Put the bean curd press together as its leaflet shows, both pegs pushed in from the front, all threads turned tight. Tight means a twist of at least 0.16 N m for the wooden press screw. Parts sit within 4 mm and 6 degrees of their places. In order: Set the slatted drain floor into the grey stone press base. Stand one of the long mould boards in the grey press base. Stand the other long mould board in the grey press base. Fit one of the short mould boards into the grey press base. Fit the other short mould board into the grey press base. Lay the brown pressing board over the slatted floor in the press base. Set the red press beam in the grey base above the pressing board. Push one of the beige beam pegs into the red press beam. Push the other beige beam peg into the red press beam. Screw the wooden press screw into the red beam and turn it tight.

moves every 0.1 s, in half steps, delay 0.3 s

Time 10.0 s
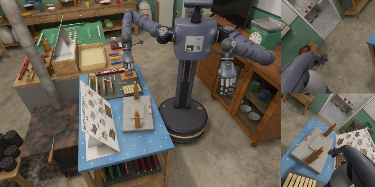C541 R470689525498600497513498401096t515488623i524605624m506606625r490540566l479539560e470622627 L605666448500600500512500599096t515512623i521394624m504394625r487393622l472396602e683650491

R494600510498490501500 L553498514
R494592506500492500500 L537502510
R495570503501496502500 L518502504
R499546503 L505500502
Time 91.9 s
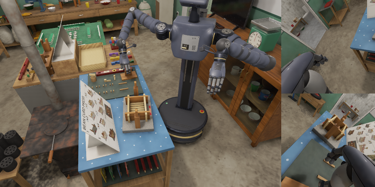C541 R460709565502600496522495403050t515515625i524579625m506579626r490540566l478539560e481626656 L588666449500600500537500593096t515512623i521394624m504394625r487393622l472396602e671650476

R496524518503498501500
hold
hold
hold
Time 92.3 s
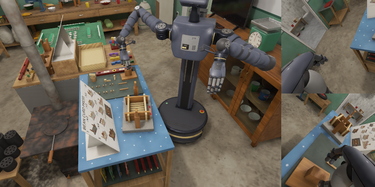C541 R459712578501600498526498403050t515515625i524579625m506579626r490540566l478539560e486627660 L588666449500600500537500593096t515512623i521394624m504394625r487393622l472396602e671650476

R501510497t500506500i500496500m500495500
R501520497i500495500
R499526498t500506500i500495500m500494500
R497528499t500505500i500495500m500494500
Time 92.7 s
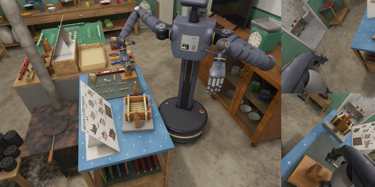C541 R459713579500600498527498404050t515515625i524579625m506579626r490540566l478539560e485627659 L588666449500600500537500593096t515512623i521394624m504394625r487393622l472396602e671650476

R499526498t500505500i500495500m500494500
R500520500t500505500i500495500m500494500
R500510500t500505500i500495500m500494500
Rt500506500i500495500m500494500
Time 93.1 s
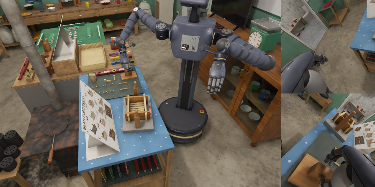C541 R458719578501600499527498404035t515522625i524572625m506572626r490540566l478539560e483629658 L588666449500600500537500593096t515512623i521394624m504394625r487393622l472396602e671650476

Rt500501499i500495500m500494499
Ri500495500m500499499
Rt500504499i500499500m500498499
Rt501511498i500499499m500497499r500500499l501500499
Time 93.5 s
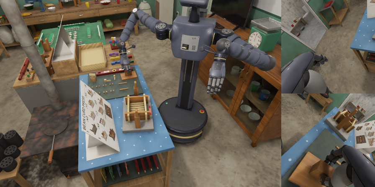C541 R458721578500600499527499404026t515525625i524567625m506566626r490540566l478539560e482630658 L588666449500600500537500593096t515512623i521394624m504394625r487393622l472396602e671650476

Rt501515497i499498499m500495499r500500497l501500497
Rt501516497i499495499m499493498
Rt501514497i499494499r500500497l501500497
R502496499i499494498r500500497l501500497
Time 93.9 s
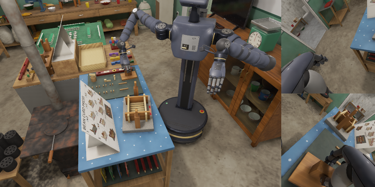C541 R458721578500600499527499404025t515525625i524565626m507565626r490540566l479539560e482630658 L588666449500600500537500593096t515512623i521394624m504394625r487393622l472396602e671650476

R500482500m500492497
R500464500r500500497l500500498
R504446491500496500500r500500497l500500498
R507434476500490500500
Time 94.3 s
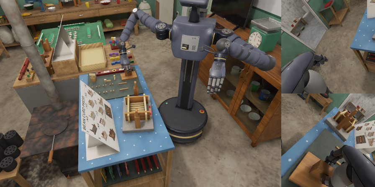C541 R459720578500600499527498404023t515527625i524566625m506565626r490540561l479539556e483629658 L588666449500600500537500593096t515512623i521394624m504394625r487393622l472396602e671650476

R511432453500482500500t500513497r500501498l500501498
R514438429500476500500
R511446415499472498500
R502454408499472498500r499501499l500501499
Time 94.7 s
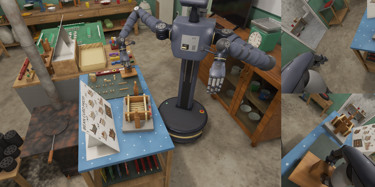C541 R459710576500600498530498405023t515527625i523566625m506565626r490540559l479539553e485627659 L588666449500600500537500593096t515512623i521394624m504394625r487393622l472396602e671650476

R495460403500474500500
R491464400500476500500
R489468399500478500500r500501499l500501499
R485470401500478500500
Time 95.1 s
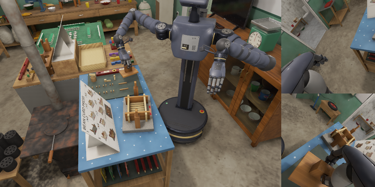C541 R461697555501600499551498414023t515527625i523566625m506565626r490541557l479540552e469631645 L588666449500600500537500593096t515512623i521394624m504394625r487393622l472396602e671650476

R484472399500480500500
R482474400498480501500
R482476400498480501500
R482474400498480501500
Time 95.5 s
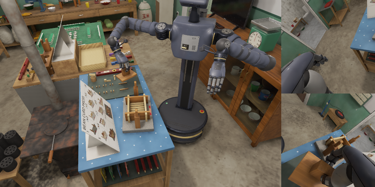C541 R458690533502600499565498424023t515527625i523565625m506565626r490542556l478541551e455642623 L588666449500600500537500593096t515512623i521394624m504394625r487393622l472396602e671650476

R486476398500478500500
R492478397501476502500
R501482397499472503500e510506363
R511486399498468501500e523496365
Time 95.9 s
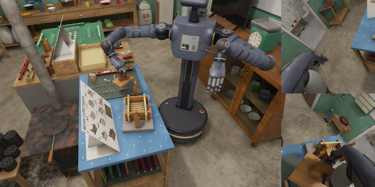C541 R454685511502600499576498435023t515527625i523565625m506565626r490542556l478541551e449651596 L588666449500600500537500593096t515512623i521394624m504394625r487393622l472396602e671650476

R526494409498466501500e531492376
R539504420499466503500
R550512437499464503500
R558516448498464501500
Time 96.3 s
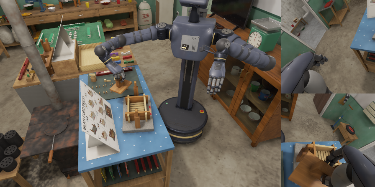C541 R454682491502600499587498451023t515527625i523565625m506565626r490542556l478541551e452652573 L588666449500600500537500593096t515512623i521394624m504394625r487393622l472396602e671650476

R564522459500464500500
R566526462501464502500
R565532465499466503500
R558534469498472501500
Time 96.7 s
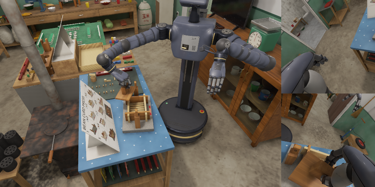C541 R465684476502600500597498476023t515527625i523565625m506565626r490542556l478541551e460652551 L588666449500600500537500593096t515512623i521394624m504394625r487393622l472396602e671650476

R537534480500482500500
R519530492500490500500
R506518499
hold
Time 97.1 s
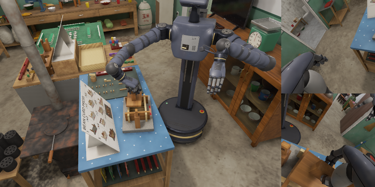C541 R480692467501600500600499503023t515527625i523565625m506565626r490542556l478541551e471654537 L588666449500600500537500593096t515512623i521394624m504394625r487393622l472396602e671650476

hold
hold
R498504501498498501500
R496510502e497498506
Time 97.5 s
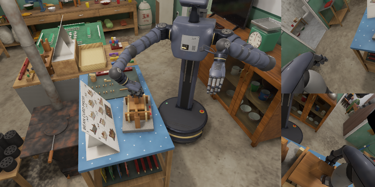C541 R481696467501600500600499506023t515527625i523565625m506565626r490542556l478541551e472655537 L588666449500600500537500593096t515512623i521394624m504394625r487393622l472396602e671650476

R499512503
R501508502
R501510502
R500508500
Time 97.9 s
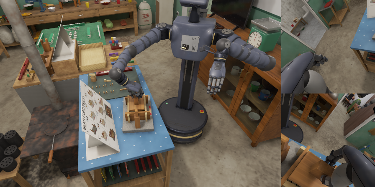C541 R480698467501600499600499507023t515527625i523565625m506565626r490542556l478541551e471655537 L588666449500600500537500593096t515512623i521394624m504394625r487393622l472396602e671650476

R500504500
hold
hold
R500490500
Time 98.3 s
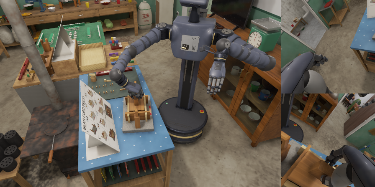C541 R480699467501600499600499507023t515527625i523565625m506565626r490542556l478541551e471656537 L588666449500600500537500593096t515512623i521394624m504394625r487393622l472396602e671650476

R500482500
R501478502
R501480502
R500486500
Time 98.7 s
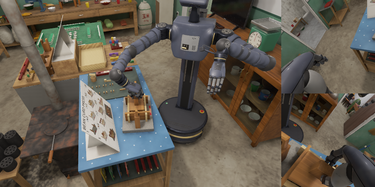C541 R480698467501600499600499507023t515527625i523565625m506565626r490542556l478541551e471656537 L588666449500600500537500593096t515512623i521394624m504394625r487393622l472396602e671650476

hold
hold
hold
R502506499498498501500
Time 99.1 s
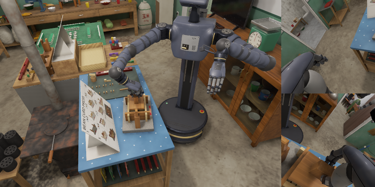C541 R480695467501600499600499507023t515527625i523565625m506565626r490542556l478541551e471654537 L588666449500600500537500593096t515512623i521394624m504394625r487393622l472396602e671650476

R502512499499498503500
R503514501
R500512500
R498512501
R501510502
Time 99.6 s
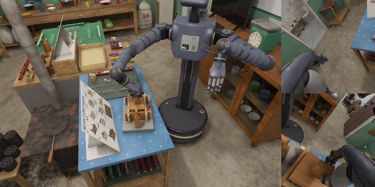C541 R481697467500600499600500508023t515527625i523565625m506565626r490542556l478541551e471655537 L588666449500600500537500593096t515512623i521394624m504394625r487393622l472396602e671650476

hold
R500500500
hold
hold
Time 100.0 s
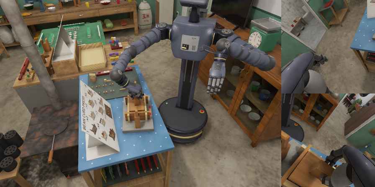C541 R481700467500600499600500508023t515527625i523565625m506565626r490542556l478541551e471656537 L588666449500600500537500593096t515512623i521394624m504394625r487393622l472396602e671650476

R501512502
R501528502
R500540500
R499542498
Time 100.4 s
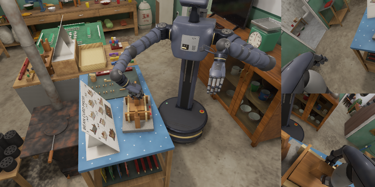C541 R481700467500600499600500508023t515527625i523565625m506565626r490542556l478541551e472657537 L588666449500600500537500593096t515512623i521394624m504394625r487393622l472396602e671650476

R500534500501500502500
R503522501
R503512501
hold
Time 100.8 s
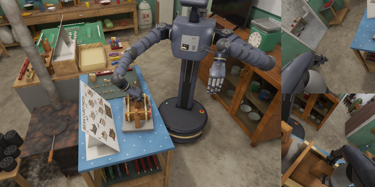C541 R481709467500600499600500507023t515527625i523565625m506565626r490542556l478541551e473661537 L588666449500600500537500593096t515512623i521394624m504394625r487393622l472396602e671650476

hold
hold
hold
R500500500t499510497i500497499m500494498r500501500
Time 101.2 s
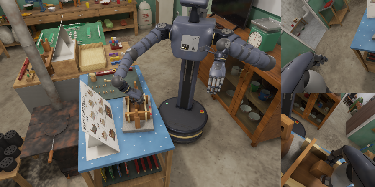C541 R481711467499600499600501508025t515525625i524566625m507565626r490543556l478541551e473662537 L588666449500600500537500593096t515512623i521394624m504394625r487393622l472396602e671650476

R500502500t500503500i500499500m500498500
Rt500499500i500501500m500501500r500499500
R500500500t500498500i500502500m500502500r500499500
R498498501t500497500i500504500m500504500
R500494500t500496500i500505500m500504500
R500480500t500489499i500512500m500512499r500500503l500499504
R499464503t500485499i500517500m500517499r500499503l500499503
R487446514498506501500i500513500r500499507l501498506e473476521
R473440530500514500500l500500503e457476546
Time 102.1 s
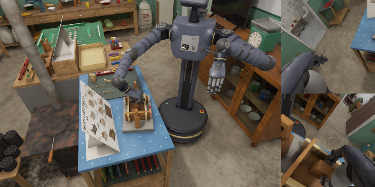C541 R481709467499600500600501508036t515520625i524572625m507571626r490542557l478541551e473661537 L588666449500600500537500593096t515512623i521394624m504394625r487393622l472396602e671650476

R453466555500524500500l500500503e441492573
R437500573500530500500r500500502l500500502
R430516581500534500500r500500502
R433518582500534500500r500500502
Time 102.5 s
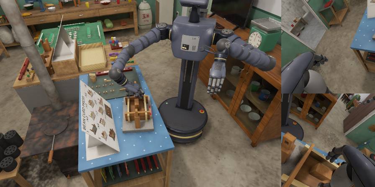C541 R475699473498600499600502497062t515508624i524585625m507586625r490541563l478540557e464657547 L588666449500600500537500593096t515512623i521394624m504394625r487393622l472396602e671650476

R440516582501532502500l501500501
R447514588501532502500
R453516594502532499500
R459516597502530499500l500499501
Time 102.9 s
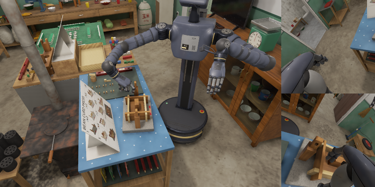C541 R462703489497600499597502475063t515508624i524585625m507586625r490541565l478540558e455660565 L588666449500600500537500593096t515512623i521394624m504394625r487393622l472396602e671650476

R466514598501528502500
R472512599501528502500
R478512603500526500500
R481512604502526499500
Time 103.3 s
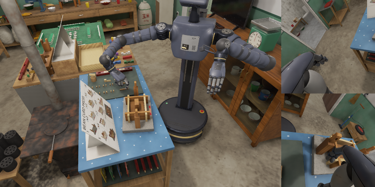C541 R451706513496600501587504450063t515508624i524585625m507586625r490541566l479539560e450657596 L588666449500600500537500593096t515512623i521394624m504394625r487393622l472396602e671650476

R478512603502526499500
R476514602500526500500
R473516601501528502500e535438577
R472516599503528501500e536452567
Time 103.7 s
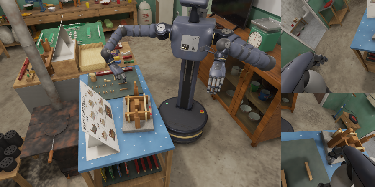C541 R446709535496600503575504434063t515508624i524585625m507586625r490541566l479539560e453645620 L588666449500600500537500593096t515512623i521394624m504394625r487393622l472396602e671650476

R469516599502528499500e538454557
R467518599502528499500e538456550
R465520599503530501500
R461520596501530502500
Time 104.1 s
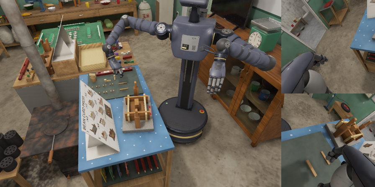C541 R440713558497600504559505419063t515508624i524585625m507586625r490541566l479539560e461632635 L588666449500600500537500593096t515512623i521394624m504394625r487393622l472396602e671650476

R461520596500530500500
R460520594502530499500
R462524589503528501500e523508531
R468530576503524501500e522524532
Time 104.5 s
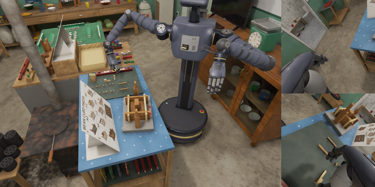C541 R432717579497600505538506408063t515508624i524585625m507586625r490541566l479539560e469626644 L588666449500600500537500593096t515512623i521394624m504394625r487393622l472396602e671650476

R481532549501514502500e510528519
R492530523500506500500e502524508
R497518506
hold
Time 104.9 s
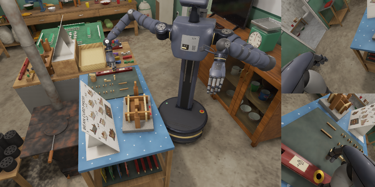C541 R426722595498600507522507403063t515508624i524585625m507586625r490541566l479539560e472629649 L588666449500600500537500593096t515512623i521394624m504394625r487393622l472396602e671650476

hold
hold
R502508499501500502500t500505500i500495500m500496500
R501520497t500506500i500494500m500495500
